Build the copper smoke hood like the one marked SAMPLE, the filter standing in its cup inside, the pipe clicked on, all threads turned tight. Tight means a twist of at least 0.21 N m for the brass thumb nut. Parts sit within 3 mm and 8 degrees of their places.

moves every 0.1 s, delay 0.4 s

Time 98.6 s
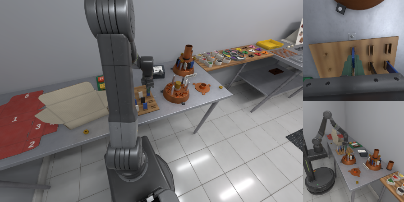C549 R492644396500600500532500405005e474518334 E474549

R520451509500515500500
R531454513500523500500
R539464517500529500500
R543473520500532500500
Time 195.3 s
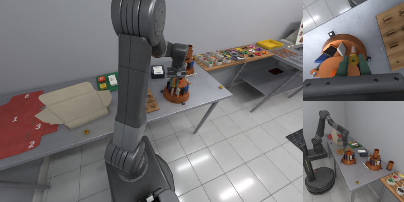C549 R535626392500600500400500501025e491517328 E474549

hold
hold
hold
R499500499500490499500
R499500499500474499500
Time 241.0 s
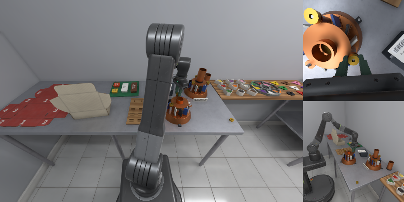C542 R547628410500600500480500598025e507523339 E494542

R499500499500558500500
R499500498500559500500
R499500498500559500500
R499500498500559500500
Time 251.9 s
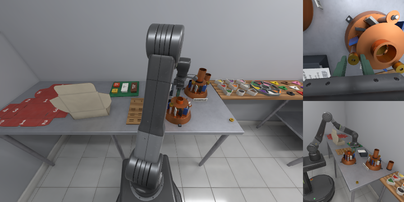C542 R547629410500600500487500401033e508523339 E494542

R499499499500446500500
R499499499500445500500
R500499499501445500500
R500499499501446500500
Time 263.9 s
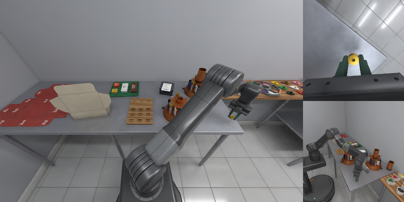C542 R638651374500600500570500429025e562554339 E494542

R470486503500467500500
R471485502500467501500
R471485502500467501500
R471486503500467500500
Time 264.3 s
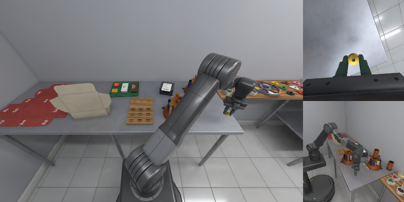C542 R626643375500600500595500469025e553544337 E494542

R471486502500467500500
R471486502500467500500
R470486502500468500500
R470486503500467500500
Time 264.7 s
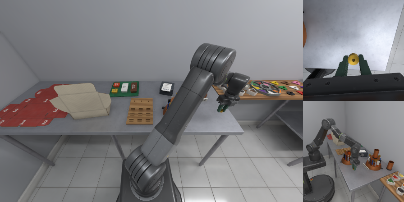C542 R612637377500600500597500525025e542534334 E494542

R471485502500467500500
R471485502500467500500
R471486502500467500500
R471486503500467500500
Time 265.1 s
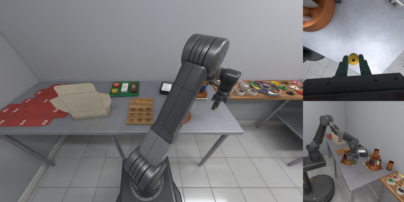C542 R601632378500600500577500564025e535529332 E494542

R471486503500468501500
R471486502500468501500
R470486502500467500500
R470485502500467500500
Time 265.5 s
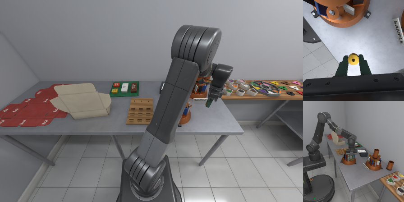C542 R587625380501600500530500595025e524522328 E494542

R471486502500467500500
R472489502500468500500
R474498502500471500500
R478508502500476500500
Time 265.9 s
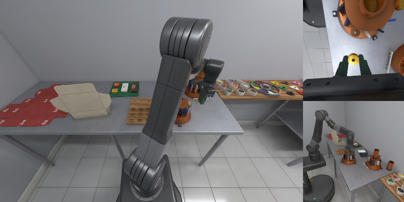C542 R576620381500600500487500599025e518518325 E494542

R487515501500486501500
R495516500500495501500
R499510499500499500500
R499502499
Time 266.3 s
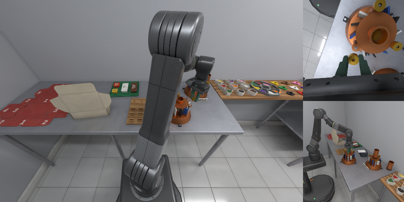C542 R563618383500600500441500581025e510515321 E494542

hold
hold
R499503499
R500507499
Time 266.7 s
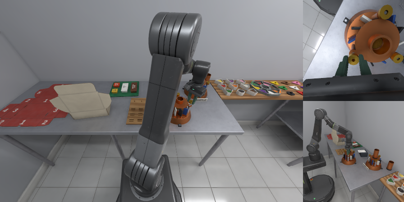C542 R562623383500600500437500578025e511516323 E494542

R500507499
R499506499
R499505499
R499505500
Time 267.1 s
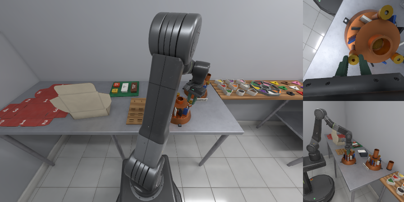C542 R562624383500600500437500578025e511516323 E494542

hold
hold
R499500499500517500500
R499500499500535500500
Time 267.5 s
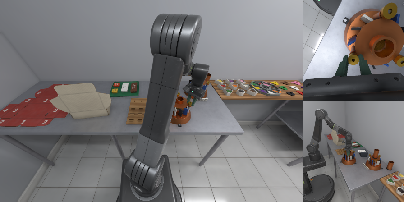C542 R562627383500600500437500578025e512517325 E494542

R499500500500548500500
R499500500500555500500
R499500500500558499500
R499500500500558499500
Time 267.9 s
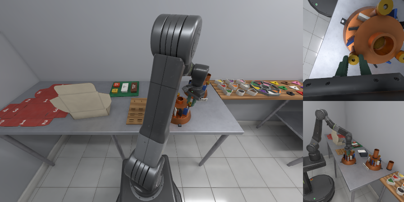C542 R562627383500600500452500588025e512517325 E494542

R499500500500558500500
R499500500500559500500
R499500500500559500500
R499500501500559500500
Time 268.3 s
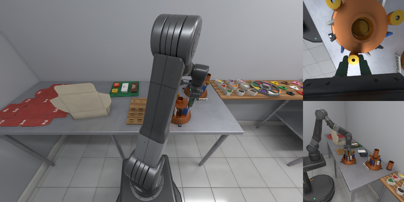C542 R562627383500600500542500591025e512517325 E494542

R500500501500558499500
R500500501500558499500
R500500501501559499500
R500500501501559499500
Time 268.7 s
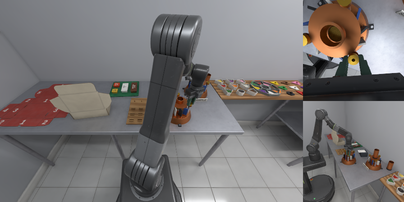C542 R562628383500600499597501524025e512517325 E494542

R500500501500558499500
R500500501500558500500
R500500501500559499500
R501500500500559499500
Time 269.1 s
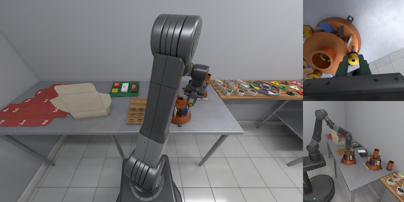C542 R562628383500600500580500440025e512517325 E494542

R501500500500559500500
R501500500500559500500
R501500500500558499500
R501500500500558499500
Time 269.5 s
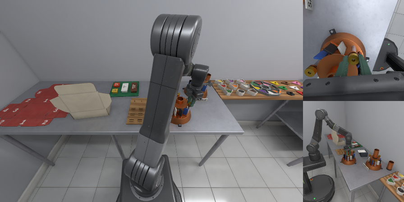C542 R562628383500600500504500400025e512517325 E494542

R500500500500559499500
R500500499500558499500
R500500499500551500500
R500500499500541500500
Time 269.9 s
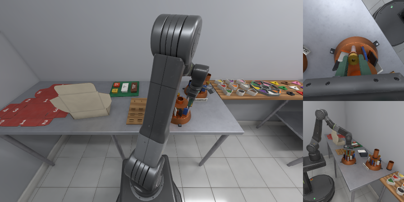C542 R562628383500600500433500426025e512517325 E494542

R500500499500524499500
hold
R500500499500501500500
hold
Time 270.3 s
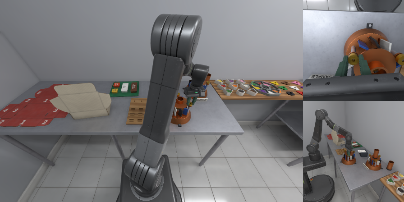C542 R562628383500600500400500503025e512517325 E494542

hold
R500500499500500500510
R500500499500500500509
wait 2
R499500499500497499500
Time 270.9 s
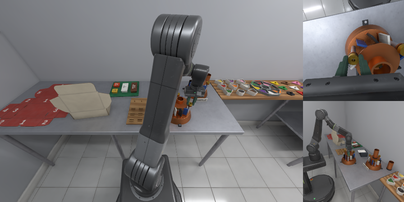C542 R562628383500600500401500511025e512517325 E494542

R499499500500483499500
R499499500500466500500
R499499499500453500500
R499499499500446500500
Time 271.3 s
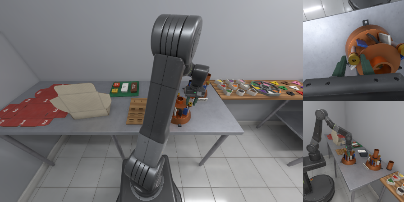C542 R562628383500600500400500509034e512517325 E494542

R499499499500442500500
R499499499500441500500
R499499499500442500500
R499499499500442500500
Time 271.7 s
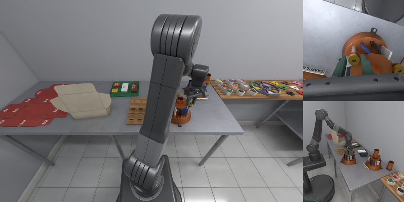C542 R562628383500600500410500456034e512517325 E494542

R499499499500441500500
R499499499500441500500
R500499499500442500500
R500500499500442500500
